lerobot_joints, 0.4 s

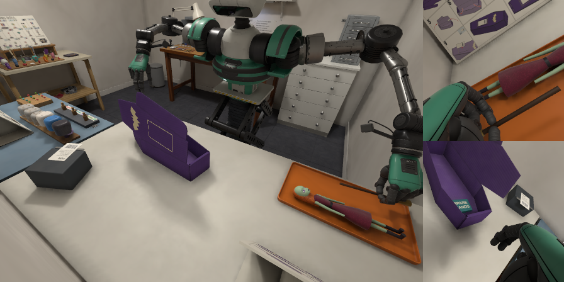R joints 78 107 -64 137 93 -51 7, 393 -298 941, 0 1 -100, 90 44 0, 80, tips 16 0 125, 24 94 125, 7 95 125, -10 40 66, -22 39 59. L joints 67 115 -86 95 111 -27 -13, 343 656 827, -1 0 -100, -96 -28 1, 0, tips 18 -36 106, 19 -53 107, 6 -45 63, -10 -42 57, -22 -42 51. Torso joints 197. Base. Camera 917 463 1272, -66 -47 -59, -59 80 3
{"right_j1.pos": 77.7, "right_j2.pos": 106.8, "right_j3.pos": -64.4, "right_j4.pos": 137.5, "right_j5.pos": 92.9, "right_j6.pos": -50.9, "right_j7.pos": 7.5, "right_grip.pos": 83, "right_thumb_x.pos": 15.5, "right_thumb_y.pos": -0.3, "right_thumb_z.pos": 124.6, "right_index_x.pos": 23.6, "right_index_y.pos": 94.2, "right_index_z.pos": 125.1, "right_middle_x.pos": 6.5, "right_middle_y.pos": 94.6, "right_middle_z.pos": 125.2, "right_ring_x.pos": -9.8, "right_ring_y.pos": 40.2, "right_ring_z.pos": 66.0, "right_little_x.pos": -21.7, "right_little_y.pos": 39.1, "right_little_z.pos": 59.5, "left_j1.pos": 67.4, "left_j2.pos": 115.3, "left_j3.pos": -86.0, "left_j4.pos": 94.6, "left_j5.pos": 111.4, "left_j6.pos": -27.1, "left_j7.pos": -13.2, "left_grip.pos": 0, "left_thumb_x.pos": 17.8, "left_thumb_y.pos": -36.3, "left_thumb_z.pos": 106.1, "left_index_x.pos": 18.9, "left_index_y.pos": -53.4, "left_index_z.pos": 107.3, "left_middle_x.pos": 6.5, "left_middle_y.pos": -44.7, "left_middle_z.pos": 62.6, "left_ring_x.pos": -10.2, "left_ring_y.pos": -41.5, "left_ring_z.pos": 56.6, "left_little_x.pos": -21.9, "left_little_y.pos": -41.9, "left_little_z.pos": 51.3, "t1.pos": 196.8, "forward.pos": 0.0, "left.pos": 0.0, "turn_left.pos": 0.0}

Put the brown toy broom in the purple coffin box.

{"right_j1.pos": 77.7, "right_j2.pos": 106.8, "right_j3.pos": -64.4, "right_j4.pos": 137.5, "right_j5.pos": 93.0, "right_j6.pos": -50.9, "right_j7.pos": 7.4, "right_grip.pos": 83, "right_thumb_x.pos": 15.4, "right_thumb_y.pos": -0.3, "right_thumb_z.pos": 124.5, "right_index_x.pos": 23.6, "right_index_y.pos": 94.0, "right_index_z.pos": 125.1, "right_middle_x.pos": 6.5, "right_middle_y.pos": 94.5, "right_middle_z.pos": 125.2, "right_ring_x.pos": -9.8, "right_ring_y.pos": 40.3, "right_ring_z.pos": 66.6, "right_little_x.pos": -21.5, "right_little_y.pos": 39.1, "right_little_z.pos": 59.6, "left_j1.pos": 67.4, "left_j2.pos": 116.4, "left_j3.pos": -84.3, "left_j4.pos": 95.4, "left_j5.pos": 111.2, "left_j6.pos": -28.9, "left_j7.pos": -12.6, "left_grip.pos": 0, "left_thumb_x.pos": 18.0, "left_thumb_y.pos": -39.5, "left_thumb_z.pos": 104.1, "left_index_x.pos": 19.4, "left_index_y.pos": -49.6, "left_index_z.pos": 105.4, "left_middle_x.pos": 6.5, "left_middle_y.pos": -44.7, "left_middle_z.pos": 62.5, "left_ring_x.pos": -10.5, "left_ring_y.pos": -41.6, "left_ring_z.pos": 56.7, "left_little_x.pos": -21.8, "left_little_y.pos": -41.7, "left_little_z.pos": 50.6, "t1.pos": 196.8, "forward.pos": 0.0, "left.pos": 0.0, "turn_left.pos": 0.0}
